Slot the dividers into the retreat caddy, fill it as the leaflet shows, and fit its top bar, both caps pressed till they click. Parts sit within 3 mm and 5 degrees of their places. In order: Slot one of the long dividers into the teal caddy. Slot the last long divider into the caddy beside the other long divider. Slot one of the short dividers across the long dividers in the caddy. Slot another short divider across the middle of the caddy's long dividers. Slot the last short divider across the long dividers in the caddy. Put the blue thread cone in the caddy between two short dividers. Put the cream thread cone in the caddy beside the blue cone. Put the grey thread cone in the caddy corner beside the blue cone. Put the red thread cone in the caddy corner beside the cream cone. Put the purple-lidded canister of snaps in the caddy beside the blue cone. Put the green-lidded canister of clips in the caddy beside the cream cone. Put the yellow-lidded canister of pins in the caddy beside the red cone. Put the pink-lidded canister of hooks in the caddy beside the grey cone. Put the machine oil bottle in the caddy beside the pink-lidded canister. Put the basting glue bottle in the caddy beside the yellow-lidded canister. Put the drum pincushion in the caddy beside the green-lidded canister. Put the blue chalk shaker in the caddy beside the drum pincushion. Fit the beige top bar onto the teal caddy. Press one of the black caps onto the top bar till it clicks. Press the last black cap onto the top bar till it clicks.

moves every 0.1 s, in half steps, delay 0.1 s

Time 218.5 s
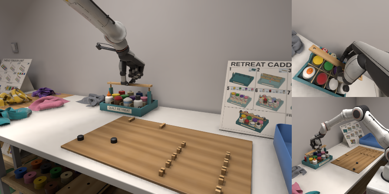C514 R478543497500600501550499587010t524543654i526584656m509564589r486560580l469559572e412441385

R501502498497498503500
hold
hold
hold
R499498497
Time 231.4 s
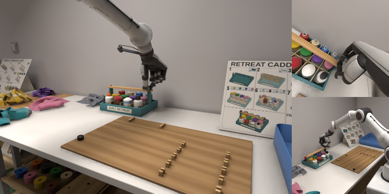C514 R505547481500600502548498588006t525547654i526584656m509564589r486561580l469559572e425447380

R498492499
R498492499
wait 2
R499498497t501507497i501493497
R499500497t500503499i500498499
R499500497t500499500i500501500
Rt500499500i500501500
Rt500498500i500502500
R498496499t500500499i500499500
R498480499t500497500i500503500
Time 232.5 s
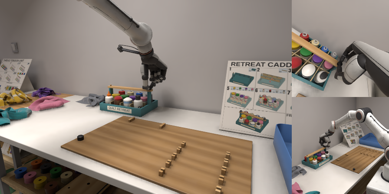C514 R505546481500600502548498588009t525545654i526586657m509564589r486561580l469559572e425446380

R494464493t499493501i499507500m500498506r500500504l501498503
R477462469500498500500t499494501i498508500m500497510r500499506l501496505
R455478444500494500500t499497500i499505500m500499512r500495507l501497508
R441496427500486500500m500500509r500497507l500499505
R435512417499480502500t500501500m500501506r500501505l500500503
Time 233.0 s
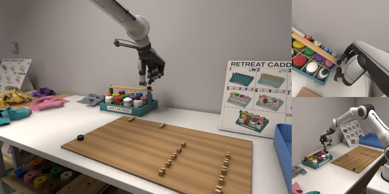C514 R499540473500600503545497589018t524539655i524594657m509562600r486557587l470555579e419435372

R434522414497476501500r500501505l501500502
R435524417497474501500m500500502r500500503l501500502
R433528416497474503500l501500503
R433528416498474504500r500499502
R433528416498474504500l500500502
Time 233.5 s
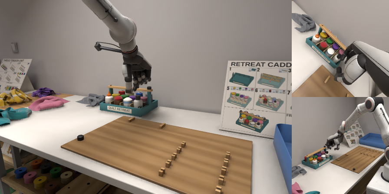C514 R482546451501600502525498597017t524540655i525594657m509562605r486557593l470556583e412424360

R434528414497474503500
R435528417497474503500
R435528417498474504500
R433528416498474504500
R435528417497474503500
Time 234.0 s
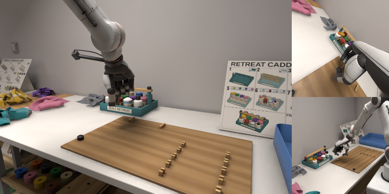C514 R464554429501600502501498600017t524540655i525594657m509562605r486557594l469556585e407418351

R433528416497474503500
R435528417497474503500
R439526423497480503500
R444524430497486503500
R457518445497490503500
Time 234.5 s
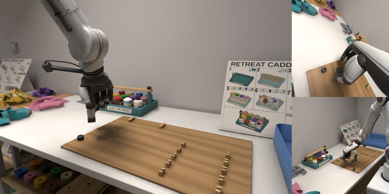C514 R449560409501600501481499598017t524540655i525594657m509562605r486557594l469556585e404415345

R473512463
R484508482
hold
R500500500
hold
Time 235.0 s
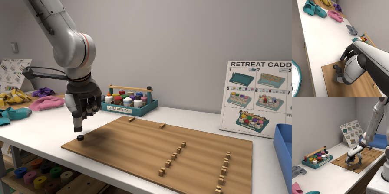C514 R442563400500600500477500597017t524540655i525594657m509562605r486557594l469556585e402414343

hold
R498510499
R500524500
R500536500
R501540498
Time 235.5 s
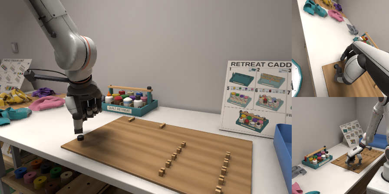C514 R442566400500600500477500597017t524540655i525594657m509562605r486557594l469556585e404415344

R501536498
R500526500t500502500i500497500
R498512499t500505500i500495500
R498504499i500495500
Ri501495500
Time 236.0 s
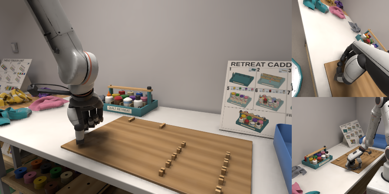C514 R442574400500600499477500597014t524541655i525592657m509562605r486557594l469556585e411419348

Rt500502500i501495500
Ri501495500
Rt500502500i500495500
Rt500499499i500499499
Rt500503498i500497498m500500498r500500498l501500499
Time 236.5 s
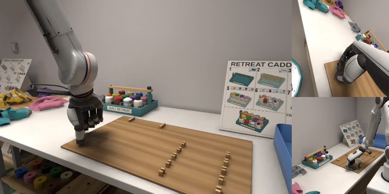C514 R442574400500600500477500597007t525545655i525585657m509562605r486557594l469556585e411419348

Rt501507496i501493496m500499495r500500496l501501496
Rt501510496i501491496r500500496
Rm500500495r500500496l501501496
Rt501510497i502491496m500500495r500500496l501501497
R500496500r500500496l501501497
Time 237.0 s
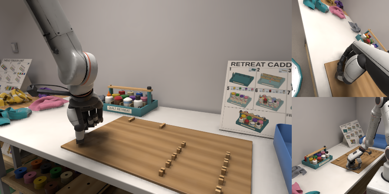C514 R442574400500600500477500597005t525547653i525584656m509561599r486557589l470557580e411419348

R499482497m500500496r500501496l500501497
R499464502m500500496r500501496l500501497
R500452529500502500500
R504448559500506500500m500501496r499501496l500501497
R506454582500512500500
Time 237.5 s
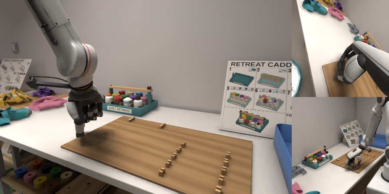C514 R442568403500600500478500598005t525547654i526584656m509561593r486558584l470558575e406416346

R508462596500516500500
R507472600500520500500m500502498r500502498l500500499
R508472603502522501500
R508472603503522499500
R508474603503522499500r499502499
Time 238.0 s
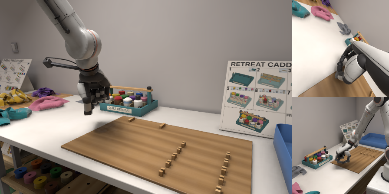C514 R445558431499600498495502600006t525547654i526584656m509564589r486560580l469559573e400416354

R507474600503522499500
R508474601503524497500
R508474603503524497500
R508474603503522497500
R508474592503520497500
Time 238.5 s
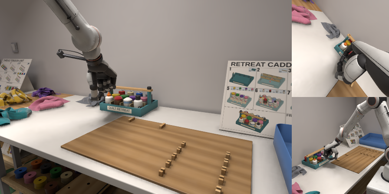C514 R447552459499600498517502599006t525547654i526584656m509564589r485561579l469559573e399420365

R506476587503520497500
R506478582503518499500
R506478582503518499500
R508478583503518497500
R505480588503520497500
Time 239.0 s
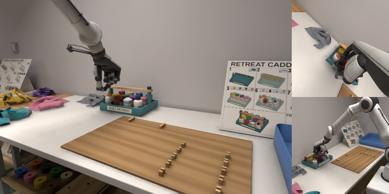C514 R448546480499600499533502595006t524547654i526584656m509564589r485561579l469559573e399425373

R505480593501520498500
R507484594501516498500
R510488588502512496500
R507498565503508497500
R506506540
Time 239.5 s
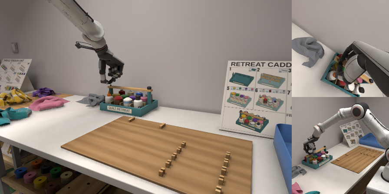C514 R450542507499600499548502588006t525547654i526584656m509564589r485561579l469559573e400439390

R503508517
hold
hold
hold
hold
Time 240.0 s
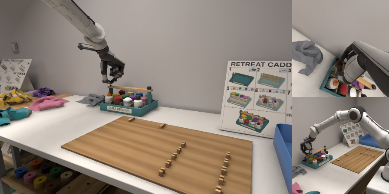C514 R451543511499600500548500588006t525547654i526584656m509564589r485561579l469559573e401441392

hold
hold
R502498496
hold
hold
hold
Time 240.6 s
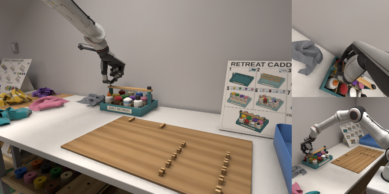C514 R451543511500600500548500588006t525547654i526584656m509564589r485561579l469559573e401440391

R499500497
R497504497501500498500
hold
R499502497
R501504498
R501506498
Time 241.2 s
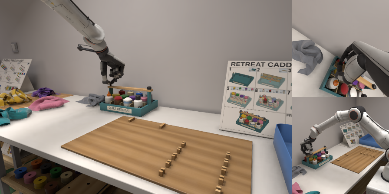C514 R451545511500600500548499588006t525547654i526584656m509564589r485561579l469559573e400441391

R501504498
hold
R499500497
hold
hold
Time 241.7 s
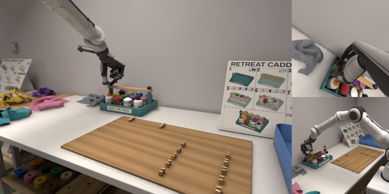C514 R451546511500600500548499588006t524547654i526584656m509564589r485561579l469559573e401441392

hold
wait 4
R499502497
R499506497
R499510497
R499510497
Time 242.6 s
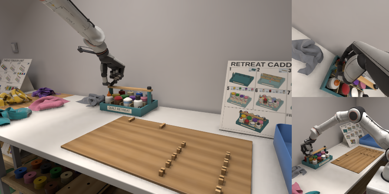C514 R451546511500600500548499588006t524547654i526584656m509564589r485561579l469559573e401441392

R499512497
R499514497
hold
hold
R498506495
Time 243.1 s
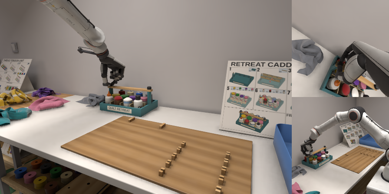C514 R451547511501600501548499588006t524547653i526584655m509564589r485561579l469559573e401442392

R498498495t503509497i501491497
R498494495
R497492497
R499492497
R499490497
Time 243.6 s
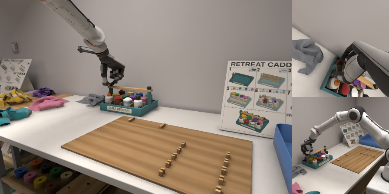C514 R451546511500600500548500588006t525547654i525584656m509564589r485561579l469559573e401441392

hold
R499492497500500500500
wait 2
R499496497t501505498i501495498
R499500497t499500500i500499500
Rt500499500i500501500
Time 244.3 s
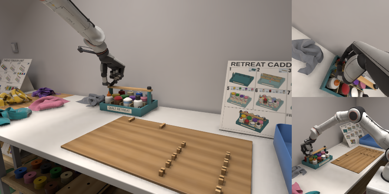C514 R451546511500600500548500588007t525546654i525585657m509564589r485561579l469559573e401441392

Rt500498500i500502500
Rt501498500i500502500
R501496498t501500500i500499500
R501482498t500495500i499505500m500499502r500499501l500499501
R499464497t498490501i498513499m500499508r500498506l501497504
R499440497t497485505i497518503m500497511r500498505l502496505
R500424500t495485514i497517514m500498511r500498509l501498507
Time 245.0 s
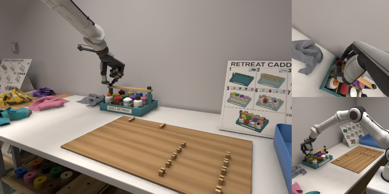C514 R451542510500600500548500588021t525538655i524596656m509563594r485559583l469557575e400439390

R500416500t497486518i498515521m499500508r500500506
R499422497t500486515i500513515r500500505l501500503
R501438498t502488508i501508506m500501503r500500503l501500502
R501460498t500493502i500506501r500500503l501500503
R501482498t501495501r500500502
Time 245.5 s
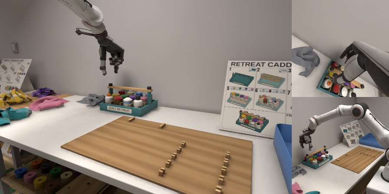C514 R451523511500600500548499588053t523516676i522618677m509562604r486558591l470555582e398435387

Rr500499502
R499498497t499498500l500500501
Rt498499500
hold
hold
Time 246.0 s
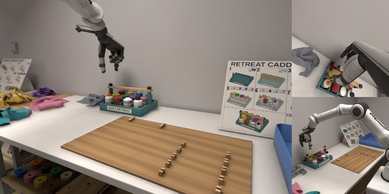C514 R451521511500600500548500588060t522511677i521621678m509562605r486557594l469555585e398434386

hold
hold
hold
hold
hold
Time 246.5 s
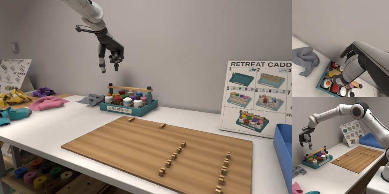C514 R451521511500600500548500588060t521511677i521621678m509562605r486557594l469555585e398434386

done
